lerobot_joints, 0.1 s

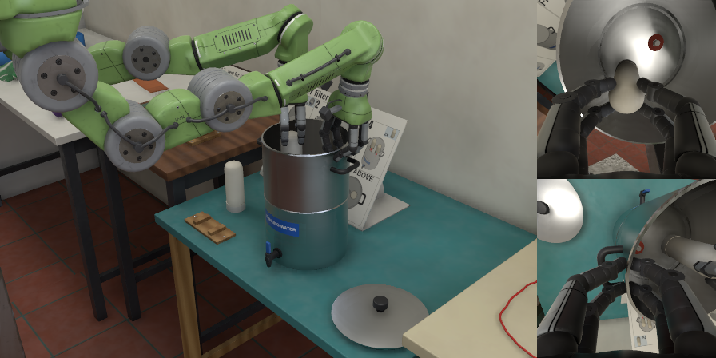R joints 5 36 52 19 135 142 19, 642 -209 290, -4 17 -98, -24 96 18, 0, tips 19 -5 145, 18 6 146, -18 6 146, -18 -5 145. L joints -27 44 46 14 132 131 -141, 609 -73 289, 0 0 -100, -51 -86 0, 24, tips 19 20 146, 18 -20 146, -18 -23 146, -18 23 146. Torso joints 745. Base. Camera -124 -1166 886, 46 75 -47, 85 -53 -3
{"right_j1.pos": 5.3, "right_j2.pos": 36.1, "right_j3.pos": 52.2, "right_j4.pos": 18.6, "right_j5.pos": 134.7, "right_j6.pos": 141.9, "right_j7.pos": 18.5, "right_grip.pos": 0, "right_thumb_x.pos": 18.6, "right_thumb_y.pos": -5.2, "right_thumb_z.pos": 145.0, "right_index_x.pos": 18.4, "right_index_y.pos": 5.8, "right_index_z.pos": 145.7, "right_middle_x.pos": -18.4, "right_middle_y.pos": 6.0, "right_middle_z.pos": 145.8, "right_ring_x.pos": -18.4, "right_ring_y.pos": -5.2, "right_ring_z.pos": 145.2, "left_j1.pos": -27.3, "left_j2.pos": 43.6, "left_j3.pos": 46.0, "left_j4.pos": 14.5, "left_j5.pos": 132.1, "left_j6.pos": 131.0, "left_j7.pos": -141.1, "left_grip.pos": 19, "left_thumb_x.pos": 19.1, "left_thumb_y.pos": 19.6, "left_thumb_z.pos": 146.0, "left_index_x.pos": 18.4, "left_index_y.pos": -20.5, "left_index_z.pos": 145.8, "left_middle_x.pos": -18.4, "left_middle_y.pos": -22.9, "left_middle_z.pos": 146.1, "left_ring_x.pos": -18.4, "left_ring_y.pos": 23.3, "left_ring_z.pos": 146.0, "t1.pos": 745.0, "forward.pos": 0.0, "left.pos": 0.0, "turn_left.pos": 0.0}

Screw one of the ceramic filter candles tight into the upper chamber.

{"right_j1.pos": 5.4, "right_j2.pos": 36.1, "right_j3.pos": 52.4, "right_j4.pos": 18.6, "right_j5.pos": 134.7, "right_j6.pos": 142.1, "right_j7.pos": 18.6, "right_grip.pos": 0, "right_thumb_x.pos": 18.6, "right_thumb_y.pos": 24.2, "right_thumb_z.pos": 124.9, "right_index_x.pos": 18.4, "right_index_y.pos": -37.0, "right_index_z.pos": 107.3, "right_middle_x.pos": -18.4, "right_middle_y.pos": -36.9, "right_middle_z.pos": 108.5, "right_ring_x.pos": -18.4, "right_ring_y.pos": 35.9, "right_ring_z.pos": 111.7, "left_j1.pos": -27.3, "left_j2.pos": 43.7, "left_j3.pos": 46.2, "left_j4.pos": 14.4, "left_j5.pos": 131.8, "left_j6.pos": 131.4, "left_j7.pos": -140.9, "left_grip.pos": 8, "left_thumb_x.pos": 19.1, "left_thumb_y.pos": 18.5, "left_thumb_z.pos": 145.0, "left_index_x.pos": 18.4, "left_index_y.pos": -19.5, "left_index_z.pos": 145.2, "left_middle_x.pos": -18.4, "left_middle_y.pos": -21.4, "left_middle_z.pos": 145.6, "left_ring_x.pos": -18.4, "left_ring_y.pos": 21.8, "left_ring_z.pos": 145.5, "t1.pos": 745.2, "forward.pos": 0.0, "left.pos": -0.1, "turn_left.pos": 0.0}
